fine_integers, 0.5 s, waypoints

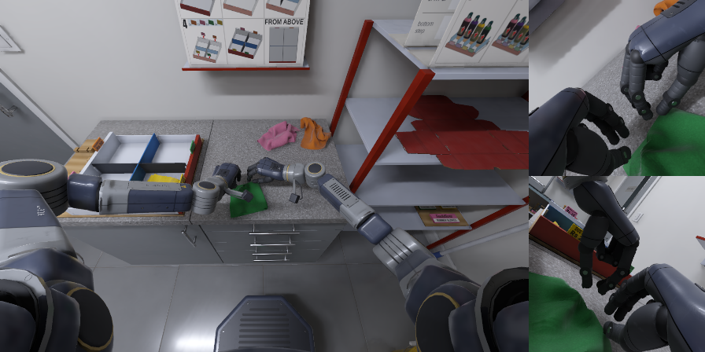R 553 43 42, 19 58 -79, 25 75 61, 6, tips 15 37 125, 24 57 125, 7 57 126, -10 40 66, -21 39 60. L 535 107 50, 30 -5 -95, -94 16 -31, 8, tips 15 -35 125, 24 -58 125, 6 -58 126, -10 -40 67, -22 -39 60. Base. Head 0 52. Camera 110 0 633, 61 0 -79, 0 -100 0
55299,4338,4193,4563,28453,9740,555,1502,3658,12457,2353,5715,12501,652,5710,12553,-969,4015,6611,-2115,3899,5955,53513,10695,5019,-18832,22323,-3546,793,1520,-3523,12475,2370,-5829,12536,637,-5803,12561,-998,-4010,6658,-2157,-3909,6014,0,0,0,-4,9077

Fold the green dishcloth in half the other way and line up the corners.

55441,4399,3841,4486,28458,9760,555,1506,3723,12427,2361,5682,12507,651,5646,12541,-976,3952,6611,-2065,3901,5958,53740,10463,4825,-19168,21945,-3400,732,1509,-3501,12466,2369,-5835,12536,636,-5810,12559,-1078,-4013,6610,-2140,-3918,6015,-1,0,-1,-10,9074
